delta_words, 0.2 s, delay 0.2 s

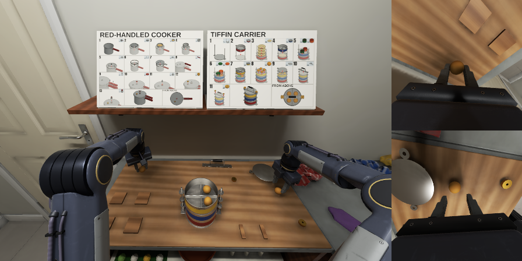R 403 577 444, 0 100 0, 22 0 -98, 47. L -281 543 527, -9 98 15, -86 0 -50, 33. Base. Head 0 31. Camera 653, 0 51 86, 100 0 0

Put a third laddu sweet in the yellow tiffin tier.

R right 10 down 6 away 4 ccw 2 L right 84 up 31 near 42 ccw 4 close 1 B500500500 E499501
